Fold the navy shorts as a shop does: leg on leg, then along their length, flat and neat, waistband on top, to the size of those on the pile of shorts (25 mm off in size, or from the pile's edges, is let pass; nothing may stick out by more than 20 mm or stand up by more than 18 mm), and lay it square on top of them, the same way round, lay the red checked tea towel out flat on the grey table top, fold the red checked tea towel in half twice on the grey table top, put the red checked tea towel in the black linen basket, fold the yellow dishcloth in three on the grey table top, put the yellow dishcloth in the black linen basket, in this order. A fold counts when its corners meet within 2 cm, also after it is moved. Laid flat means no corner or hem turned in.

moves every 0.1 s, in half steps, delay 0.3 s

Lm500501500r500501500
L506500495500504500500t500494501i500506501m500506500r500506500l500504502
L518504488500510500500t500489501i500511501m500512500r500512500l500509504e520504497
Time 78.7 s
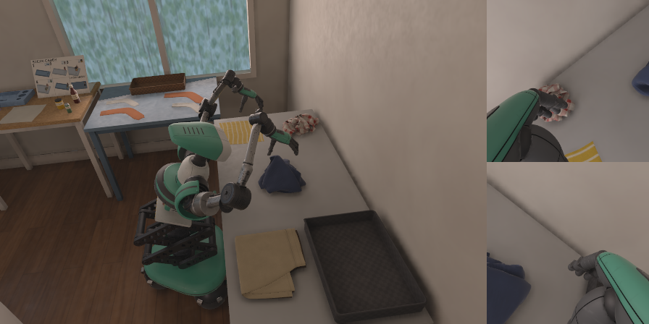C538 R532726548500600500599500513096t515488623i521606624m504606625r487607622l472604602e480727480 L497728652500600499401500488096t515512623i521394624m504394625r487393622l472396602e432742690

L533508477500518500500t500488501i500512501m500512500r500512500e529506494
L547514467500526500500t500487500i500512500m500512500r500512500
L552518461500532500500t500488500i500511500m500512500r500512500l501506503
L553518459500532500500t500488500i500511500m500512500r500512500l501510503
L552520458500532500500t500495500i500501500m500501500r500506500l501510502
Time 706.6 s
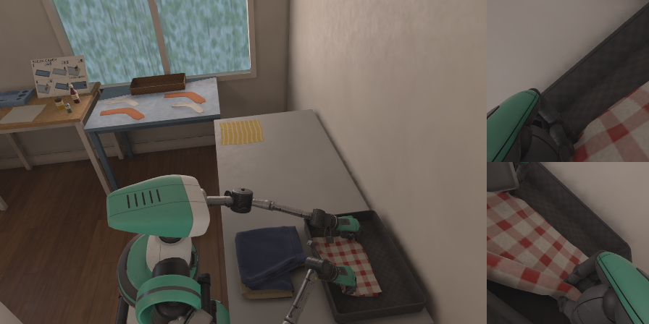C538 R574786416505600501598495521001t517544622i521561626m503558625r487554622l472555609e497755343 L604791473540591502409540496000t521456580i518454624m506456574r490460566l478461560e483756504

hold
L498502499
L496502499
L493502500i499498501
L491502499
Li499496501
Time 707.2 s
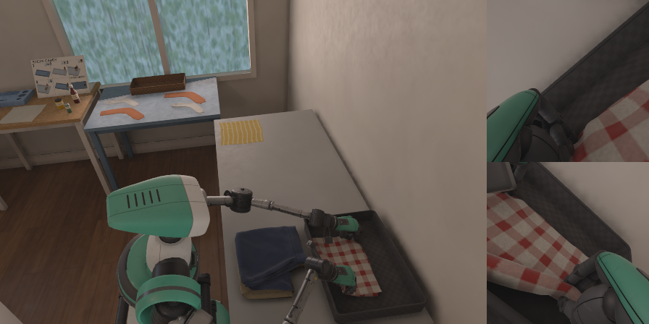C538 R574786416505600501598495521001t517544622i521561626m503558625r487554622l472555609e497755343 L603791473540592502409540496000t521456580i518454624m506456574r490460566l478461560e483757504

hold
hold
Li499496501
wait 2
L497502500i499496501
L496502499
L493502500i499497501
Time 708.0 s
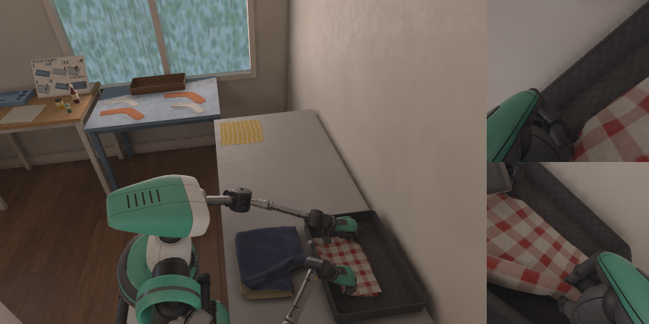C538 R574786416505600501598495521001t517544622i521561626m503558625r487554622l472555609e497755343 L602791473540592502409540496000t521456580i517452625m506456574r490460566l478461560e482757505

L493502500
L494502501i499500500
L497502500
Li500503499
Li500504499
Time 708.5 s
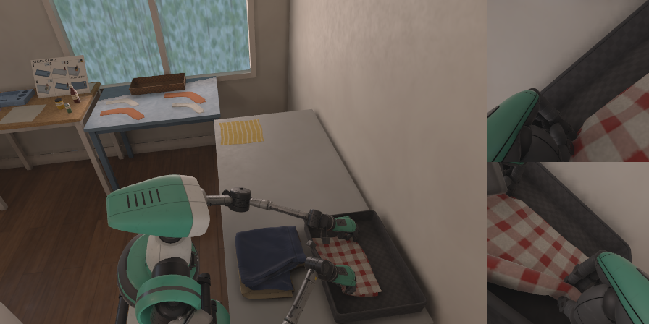C538 R574786416505600501598495521001t517544622i521561626m503558625r487554622l472555609e497755343 L600791473540591502409540496000t521456580i516448626m506456574r490460566l478461560e481758507

Li500505499
hold
Li501505498
hold
Li500504499
Li501505499
L503502500i500503499
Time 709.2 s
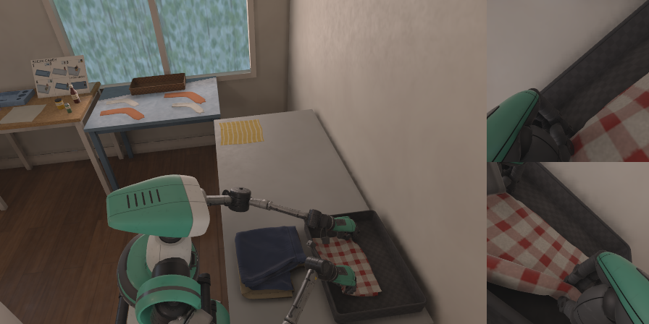C538 R574786416505600501598495521001t517544622i521561626m503558625r487554622l472555609e497755343 L600791473540591502409540496000t521456580i517452624m506456574r490460566l478461560e481758507

L507504500i500502499
L510504500
L512502501i500501500
L512502501t500499500
L510502502i500499500
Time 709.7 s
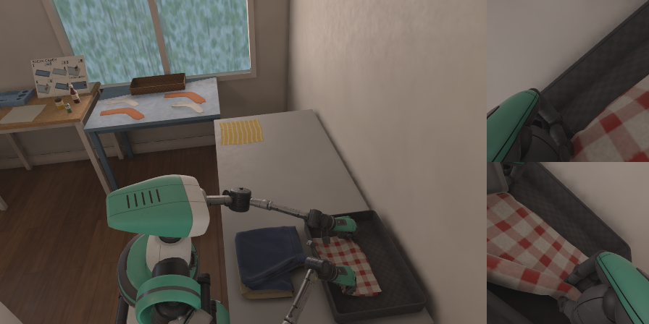C538 R574786416505600501598495521001t517544622i521561626m503558625r487554622l472555609e497755343 L601791473540591502409540496000t521457580i518456623m506456574r490460566l478461560e481758506

L509502501i499496501
L512502501i499494502
L512500501i499494502
L510500502
L509500501
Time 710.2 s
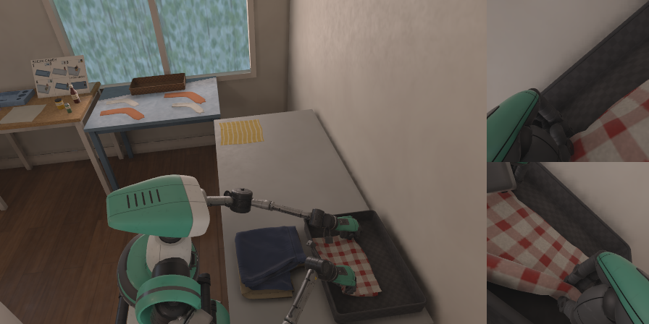C538 R574786416505600501598495521001t517544622i521561626m503558625r487554622l472555609e497755343 L603791473540592502408540496000t521456580i518456623m506456574r490460566l478461560e483757504

L509502501
L507502500
Li500501500
Li500502499
Li500503499
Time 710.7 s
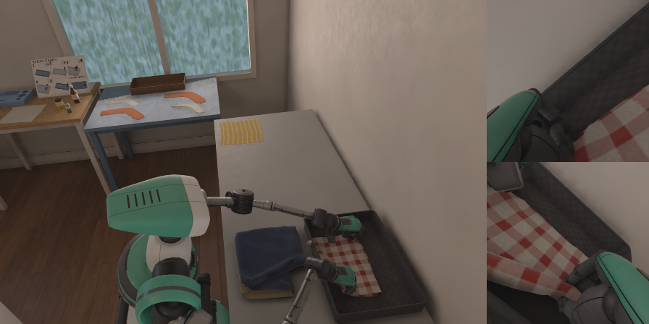C538 R574786416505600501598495521001t517544622i521561626m503558625r487554622l472555609e497755343 L606791473540592502409540496000t521456580i517451624m506456574r490460566l478461560e484755501

Li500504498
Li501504498
Li501505498
Li501504498
Li501505498
L502502501i501505498
L504502501
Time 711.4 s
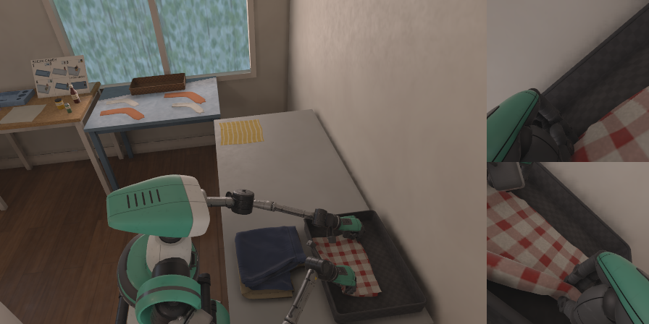C538 R574786416505600501598495521001t517544622i521561626m503558625r487554622l472555609e497755343 L606791473540592502409540496000t521456580i518456623m506456574r490460566l478461560e484755501

L509502501i500504498
L509502501
L509502501
L509502501
L507502500i500499501
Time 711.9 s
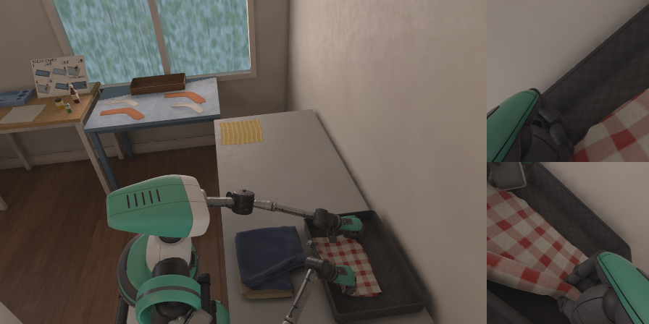C538 R574786416505600501598495521001t517544622i521561626m503558625r487554622l472555609e497755343 L607791474540592502409540496000t521456580i519462620m506456574r490460566l478461560e485754499

L504502501
Li499498501
hold
Li499498501
L500500500i499497501
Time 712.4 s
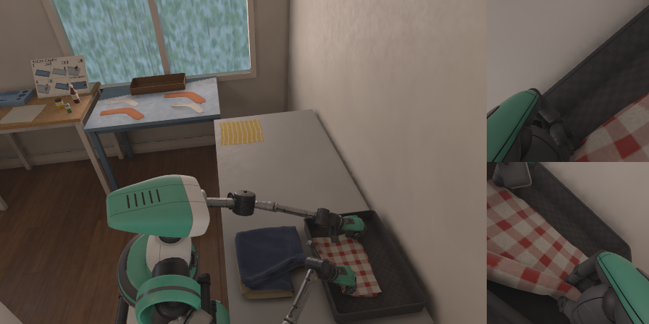C538 R574786416505600501598495521001t517544622i521561626m503558625r487554622l472555609e497755343 L609791474540592502408540496000t521456580i519462620m506456574r490460566l478461560e486754497

L500494500500502497500
L500486503i499498501
L500476507i499496502
L496470512i499494503
L495474518i499494503
L495480524
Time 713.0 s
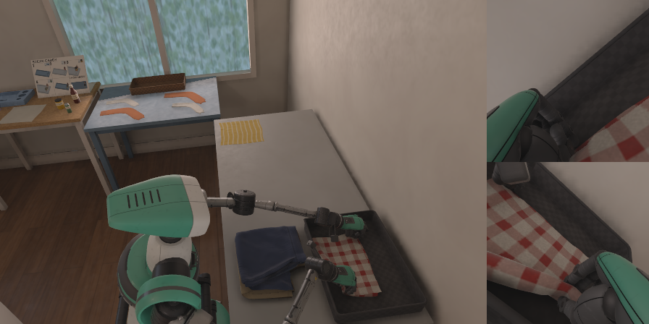C538 R574787416505600501598495521001t517544622i521561626m503558625r487554622l472555609e497755343 L609789474541591501409541497000t521456580i518458622m506456574r490460566l478461560e486753498

L495482524
L493484527
L490486527
L487488525
L487492518
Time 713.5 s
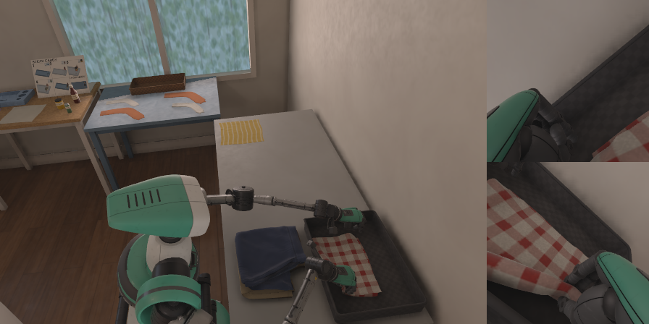C538 R574787416505600501598495521001t517544622i521561626m503558625r487554622l472555609e497755343 L608784480541591501409541497000t521456580i517452625m506456574r490460566l478461560e485752503

L492496511
L497498505
hold
hold
L493502495500500497500
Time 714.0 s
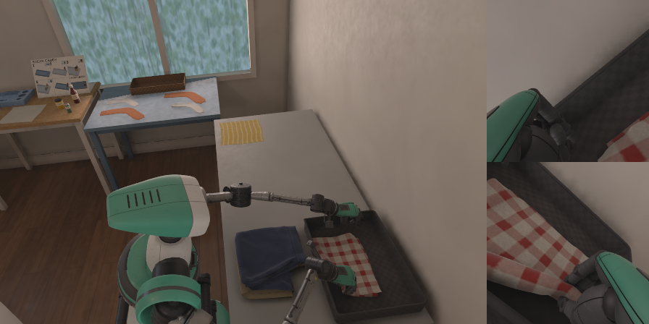C538 R574787416505600501598495521001t517544622i521561626m503558625r487554622l472555609e497755343 L605781485541591501409541497000t521456580i517452625m506456574r490460566l478461560e482753509

L487508491499498494500
L480516486500498490500
L479522485501500488500
L483528486501500488500
L486532488500500490500
L493528493
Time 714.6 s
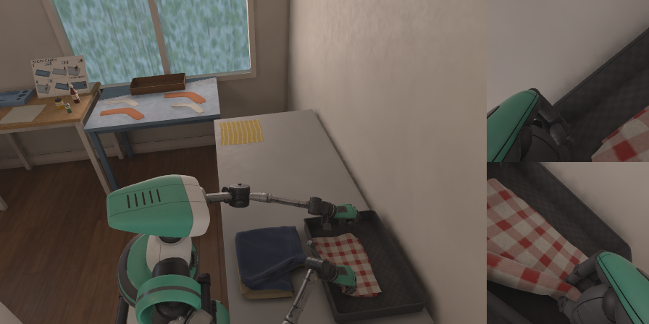C538 R574787416505600501598495521001t517544622i521561626m503558625r487554622l472555609e497755343 L603783483545589502411545496000t521456580i517452625m506456574r490460566l478461560e480756511

L497520498e497504500
hold
L500502500
hold
hold
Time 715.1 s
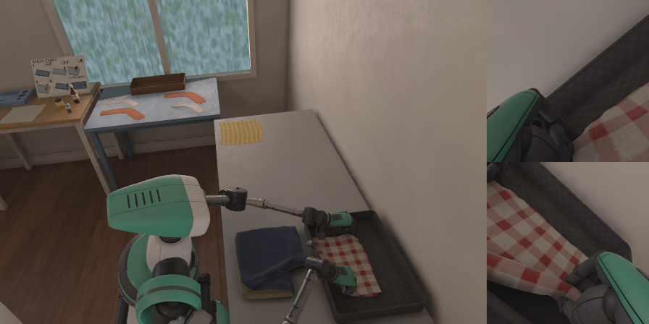C538 R574786416505600501598495521001t517544622i521561626m503558625r487554622l472555609e497754343 L601790481551586502414551496000t521456580i517452625m506456574r490460566l478461560e477762512

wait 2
L499500502
hold
L500502500
L498502499
L498502499
L500502500
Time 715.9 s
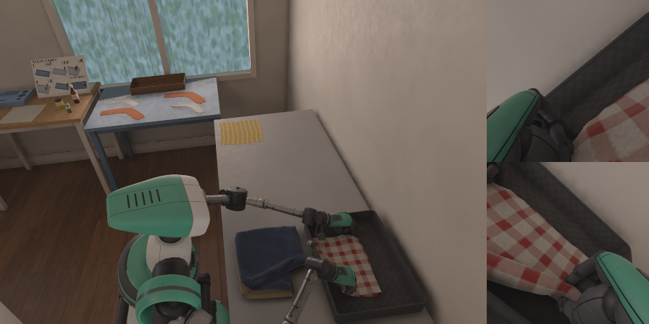C538 R574787416505600501598495521001t517544622i521561626m503558625r487554622l472555609e497755343 L601791481551586502414551496000t521456580i517452625m506456574r490460566l478461560e477762512

L500502500
L500502500
hold
L500502500
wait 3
L506502499
L510502497
L511502495
L510502493
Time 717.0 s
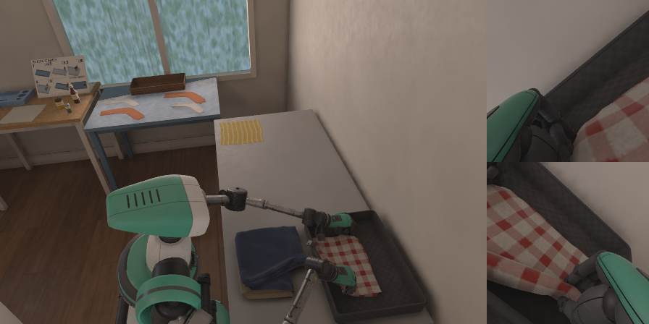C538 R574786416505600501598495521001t517544622i521561626m503558625r487554622l472555609e497755343 L601791480551586502414551496000t521456580i517452625m506456574r490460566l478461560e477762511

L509502491
L509502491
L509502491
L506502492i499500500
hold
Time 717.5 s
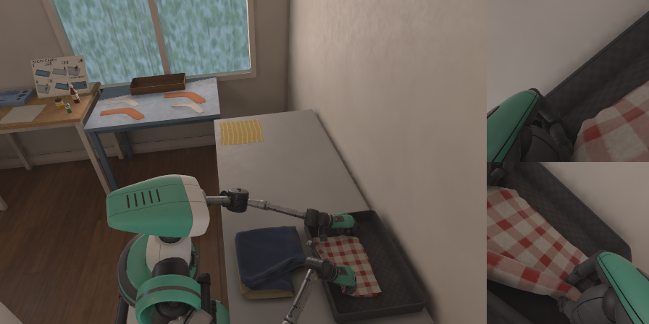C538 R574786416505600501598495521001t517544622i521561626m503558625r487554622l472555609e497754343 L603791479551586502414551496000t521456580i517452625m506456574r490460566l478461560e479761508

hold
hold
L502494501501500498500
L499486504
L498476513499500502500
L497468522498500506500
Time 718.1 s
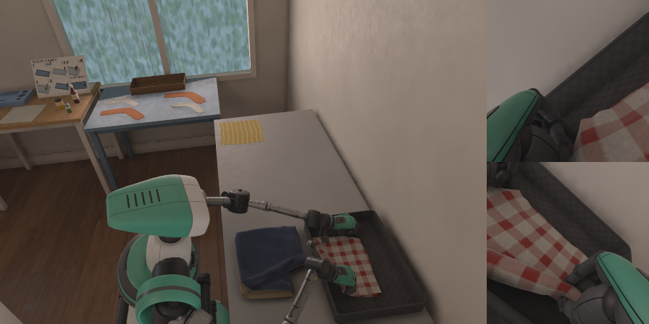C538 R574786416505600501598495521001t517544622i521561626m503558625r487554622l472555609e497755343 L604791478551586502414551497000t521456580i517452625m506456574r490460566l478461560e479761507

L498468528500500510500i500501500
L496470529500500510500
L495472528500500510500
L494470525500500510500i500499500
L493468524500500510500
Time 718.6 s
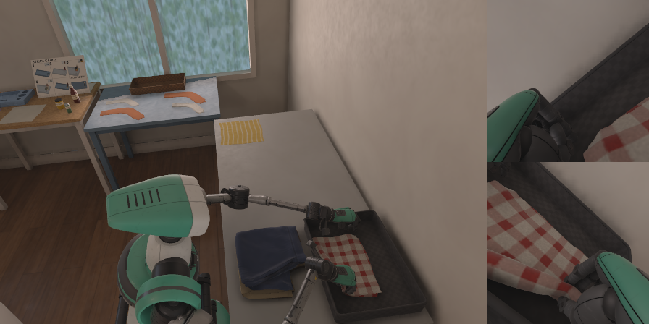C538 R574786416505600501598495521001t517544622i521561626m503558625r487554622l472555609e497754343 L604785483547588502412547496000t521456580i517453624m506456574r490460566l478461560e479758510

L491468523499500509500
L491474516500500507500i500501500
L495480511499500504500i500502500
L498488506i500501500
Li500499500
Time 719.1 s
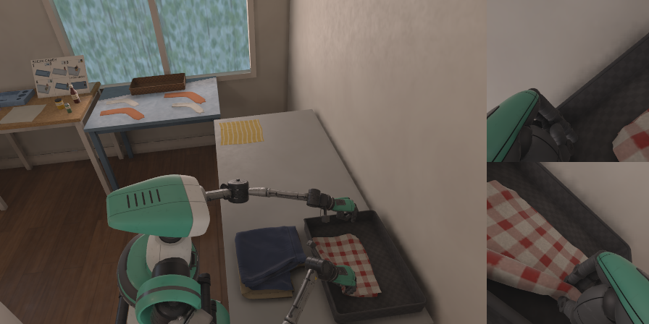C538 R574786416505600501598495521001t517544622i521561626m503558625r487554622l472555609e497754343 L601777489539592501408539496000t521456580i517452624m506456574r490460566l478461560e479752514

hold
hold
R503496500t501518491i499483494m501492497l500501500
R504492501499500502500t500507497i500490497m501496498r500503500l500504500 Li500498501
R503486500500500503500t498489501i500502499m501505499r501507499l500508500
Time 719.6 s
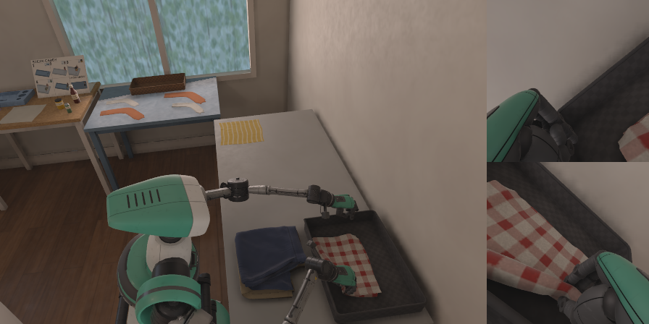C538 R574787416505600501598495521001t517544622i521561626m503558625r487554622l472555609e497755343 L601775490538592501408538496000t521456580i518454624m506456574r490460566l478461560e480751515

R500482500500500503500t498490502i501500500m500502500
R496480499499500504500t498484502i500506500m500508500r500508500l501508500
R493480500t499487502i500508501m500508501r500509500l500509500
R493482500499500502500t500492501i500506500m500506500
R491484499499500502500t501500500i500500499m500499500r500501500l500501500
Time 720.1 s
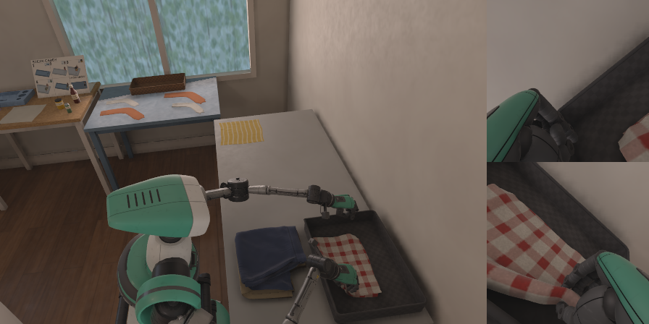C538 R574784416503600501598497521012t515535623i521561625m504561625r488560621l472562609e498753344 L601775490538592501408538496000t521456580i518452625m506456574r490460566l478461560e480751515

R488484499t500503500i500498500
R491482499500500503500i500498500m500498500
R494480498500500500500t500501500
R497480500500500497500
R500480500501500496500
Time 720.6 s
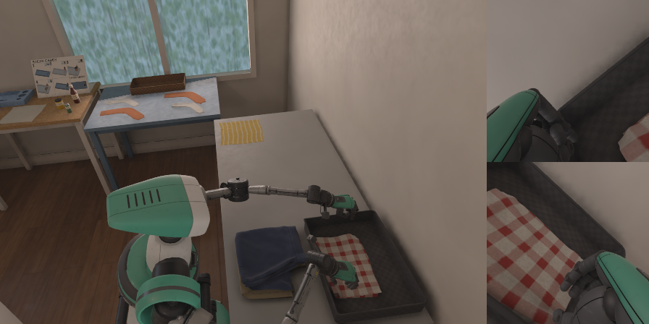C538 R572779416501600500598499521023t515528625i521566625m504565625r488566621l472568609e498752344 L601775490538592501408538496000t521456580i518452625m506456574r490460566l478461560e480751515

R503480500501500496500
R503480500501500496500
R504480501
R504484501501500498500
R504490501501500498500
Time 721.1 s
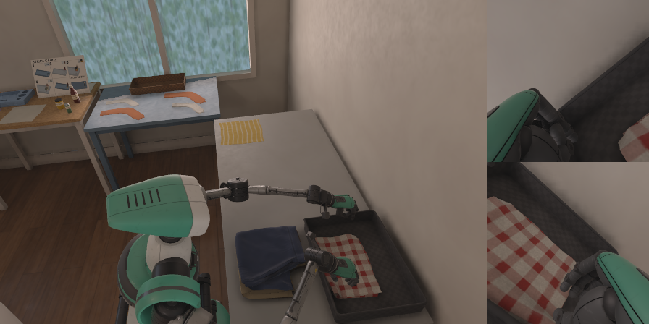C538 R572774416504600500598496521023t515528625i521565625m504565625r488566621l472568609e499750344 L601775490538592501408538496000t521456580i518452625m506456574r490460566l478461560e480751515

hold
R500496500
hold
hold
R511496495501500496500t500503500i500497500m500498500r500498500l500497500 L501500496501500498500
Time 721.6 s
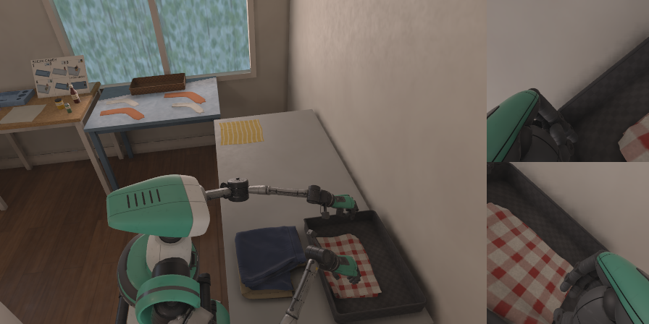C538 R573771416505600501598495521023t515528625i521565625m504565625r488566621l472568609e499749344 L601775490538592501408538496000t521456580i518452625m506456574r490460566l478461560e480751515

R524490490502500490500t500505500i500495500m500495500r500495500l500495500 L504504488501500496500
R540488484504500483500t500505500i500495500l500495500 L506508477500500493500
R553490481504502481500t500505500i500495500m500495500r500495500l500495500 L510510473500500493500
R558494480503502478500t500505500i500495500m500495500r500495500l500495500 L512512469501500491500
R559500483505500476500t500505500i500495500m500495500r500495500l500495500e497504493 L511512466500500490500
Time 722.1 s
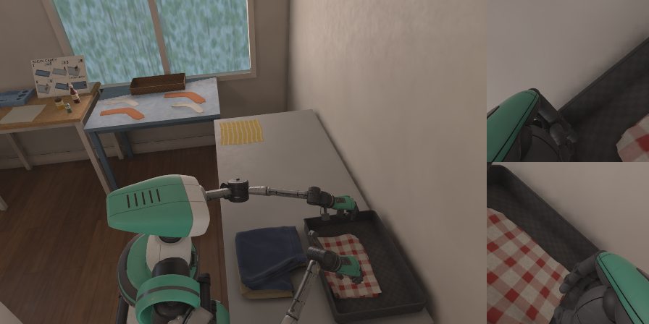C538 R577770415510599502597490521016t515531625i521562625m504562625r488562622l472564609e499749344 L602776489540592502408540496000t521456580i518452625m506456574r490460566l478461560e480751514

R557512482505500476500t500505500i500495500m500495500r500495500l500495500e496508495 L510516468500500490500e505508482
R556522483505500479500t500505500i500494500m500495500r500495500l500495500e496514499 L511518466501500491500e507506480
R550534489505500482500t500505500i500495500m500495500r500495500l500496500 L512516469500500493500e507508476
R544542490503500485500t500508497i500495498m500498499 L511518471499500494500
R535538493502500487500t502518493i499490496m501495498 L509512480501500496500
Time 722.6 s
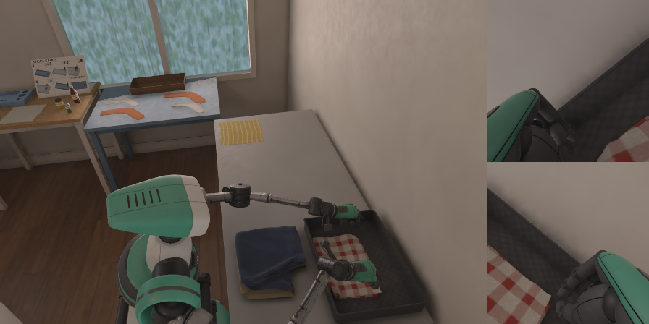C538 R595771410531595507593469520000t515539625i521554626m504554625r488554622l472555609e498751343 L605780480548588502412548496000t521456580i518452625m506456574r490460566l478461560e482754509

R522528496502500490500t502520492i499488495m501495498 L504508483501500496500
R510514500t501509497i499493498m500498499 L501504491
Rt500501500i499497499m499500500
R500498500t500501499i499497499
hold
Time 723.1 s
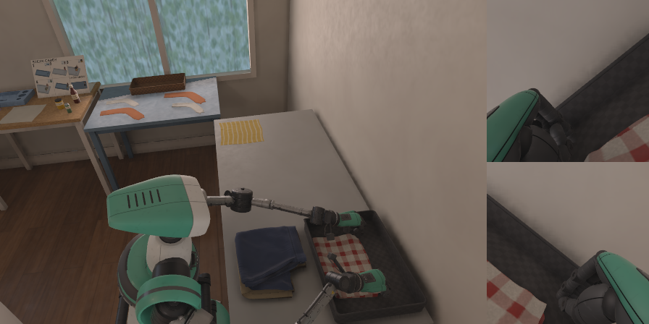C538 R603780409540591509589459519000t515545623i522552626m505551625r488551622l472553609e498755345 L608783474551586502414551497000t521456580i518452625m506456574r490460566l478461560e483756504

Rm501499500
Ri500497499
hold
L499500502
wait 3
R504502505 L500500497
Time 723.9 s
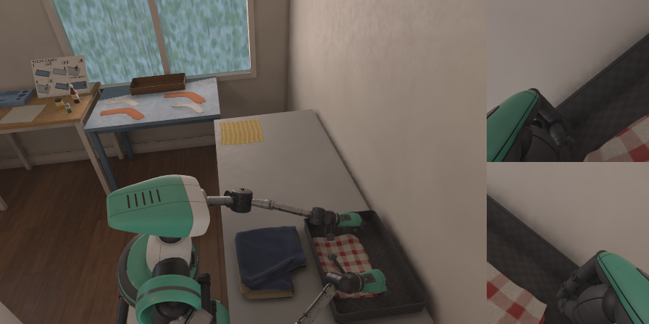C538 R603780409540591509589459519000t514542624i521552626m505551625r488551622l472553609e498755345 L608784474551586502414551496000t521456580i518452625m506456574r490460566l478461560e483756504

R507504510 L501502496
R513508516500500497500 L501506491
R517512522501500496500 L501508491500502500500
R515518523501500496500 L501512491
R511522520 L501514491
R505526513500500497500 L500518493
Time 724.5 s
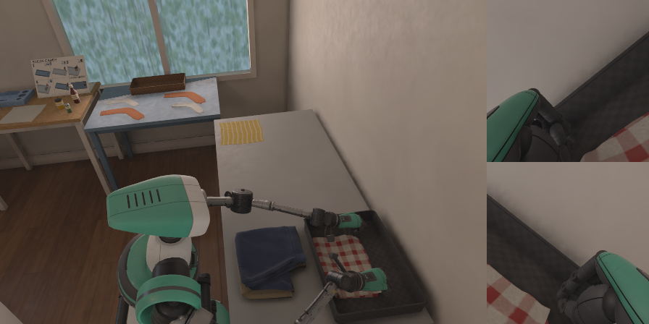C538 R606781412541591509589458519000t514542624i521552626m505551625r488551622l472553609e499756349 L608785473551586502414551497000t521456580i518452625m506456574r490460566l478461560e483757503

R499528509 L498520496
R497526505 L497518500
R495518504 L497512500
R496508502 L498506499
hold
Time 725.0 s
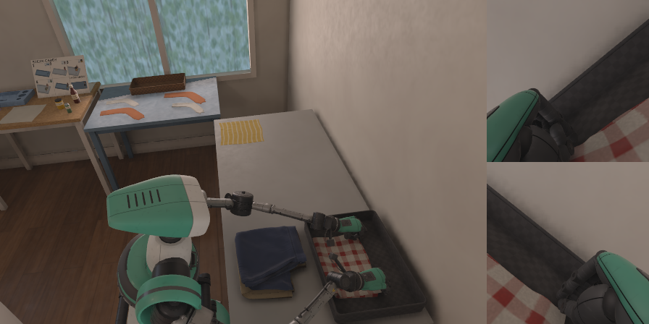C538 R607788415543590509588456519000t514542624i521552626m505551625r488551622l472553609e499759353 L608790472551586502414551497000t521456580i518452625m506456574r490460566l478461560e483759501

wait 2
L500500500
L500502500
hold
L499502502
L499502502
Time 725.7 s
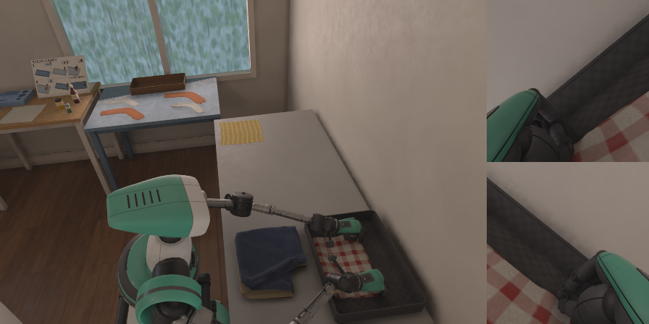C538 R607790416543590509588456519000t514542624i521552626m505551625r488551622l472553609e498759353 L608791472551586502414551497000t521456580i518452625m506456574r490460566l478461560e483759500

L500502500
L500502500
L500504500i499500500
hold
hold
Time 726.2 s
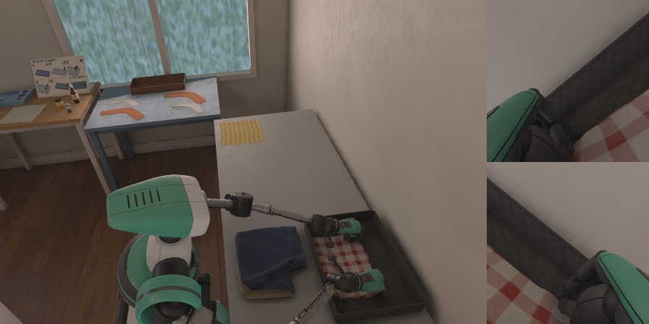C538 R607790416543590509588456519000t514542624i521552626m505551625r488551622l472553609e498759353 L608791472551586502414551497000t521456580i518452625m506456574r490460566l478461560e483759500

hold
R500502500
R500506500i500497499
R500506500
R500504500
Rt501509498i499494498m500499499r500496500l500496500
Rt503519492i498488495m500496497
Rt504529486i498483492m500493496
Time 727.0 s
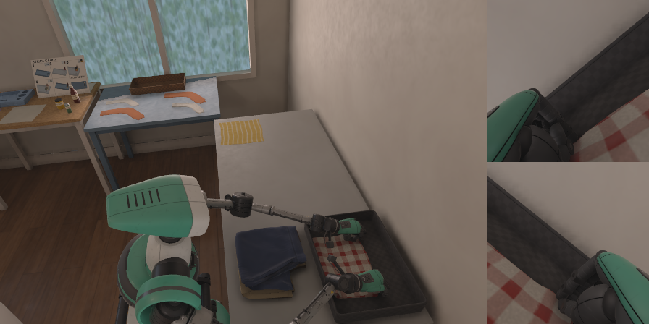C538 R607790415543590509588456519000t514543624i522552626m505551625r488551622l472553609e498760353 L608791471551586502414551497000t521456580i517452625m506456574r490460566l478461560e483759500

Ri498483492l501499500
Rt505526487
R500500500
R500502500
Rt504518491i500486494m501495498r500504500l500504500
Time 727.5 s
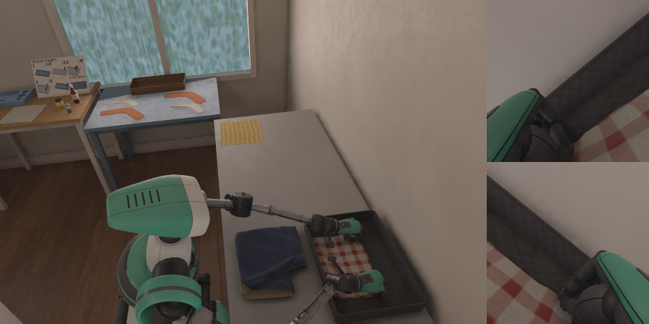C538 R607791415543590509588456519000t513547623i520552626m504551625r488547622l472549609e498760353 L608791471551586502414551497000t521456580i517452625m506456574r490460566l478461560e483759500

R502502501t504513494i500488495m501496498r499500500l500502500
Rt505523488i499483492m501493496r500499500l500499500
R500502500t505524487
R500502497
R500502493i501481492
R500502490t506524488i502481492
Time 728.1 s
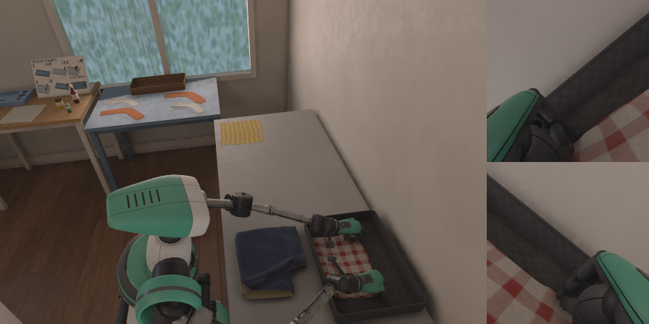C538 R607791416543590509588456519000t513547623i519553626m504551625r487547622l472550609e498760353 L608791471551586502414551497000t521456580i517452625m506456574r490460566l478461560e483759500

R498502489
R497500490
R500500490
R500502490
R499502492
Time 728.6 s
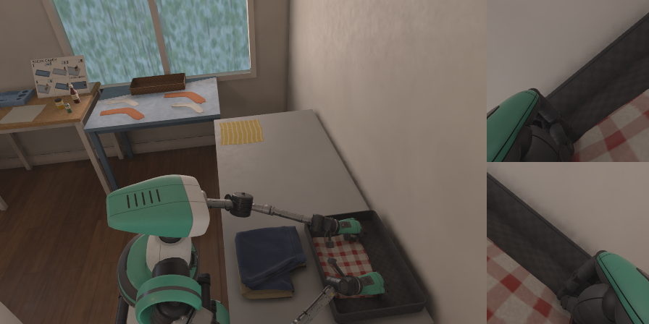C538 R606792414543590509588456519000t513548622i521552626m504551625r488547622l473549609e498760352 L608791471551586502414551497000t521456580i517452625m506456574r490460566l478461560e483759500

R498502496
hold
R500502500
hold
hold
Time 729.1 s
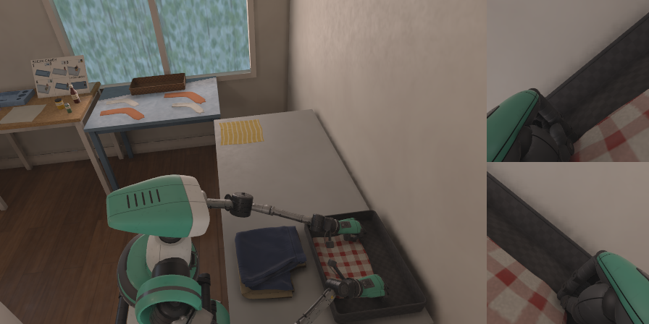C538 R606792412543590509588456519000t513548622i520553626m504551625r488547622l473549609e497761350 L608791471551586502414551497000t521456580i517452625m506456574r490460566l478461560e483759500

R502496501
R502490501
R500486503
R501484506501502498500
R502488514
R502496521500500500500
R502502521
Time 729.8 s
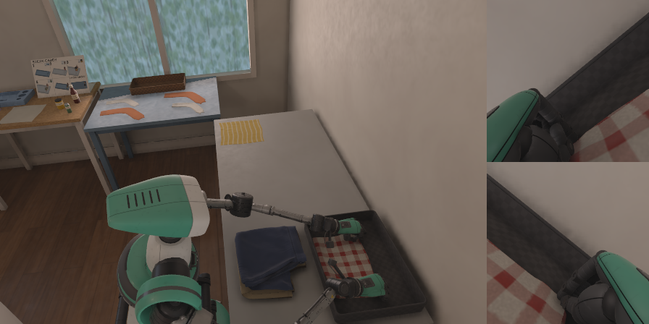C538 R606791412543590509588456519000t513548622i520553626m504551625r488547622l473549609e497760350 L608791471551586502414551497000t521456580i517452625m506456574r490460566l478461560e483759500

R502504518t504516492i499486494m500494497r500504500l500504500
R500510514t502507496i500491497m500497499
R499516509t501498499i501496499m499500500
R500518503t501498499i502497499
R500512500t501500500i500497499r500497500l500498500
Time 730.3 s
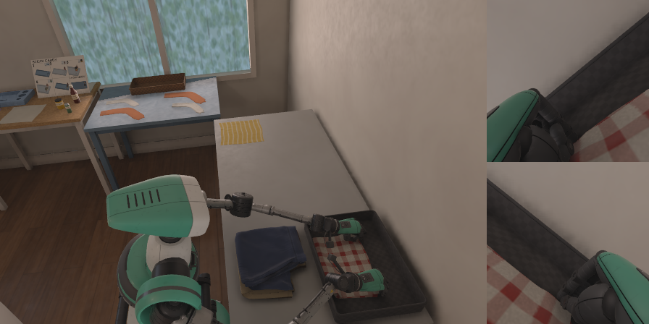C538 R607790416543590509588456519000t513548622i520553626m504551625r488547621l473550609e498760354 L608791471551586502414551497000t521456580i517452625m506456574r490460566l478461560e483759500

R500508500t502511496i499492497m501497499l500496500
Rt504521491i498487494m501494497r500497500
Rt504524488i498484492m501493496
hold
R500502500t506522490i499483493 Li500501500
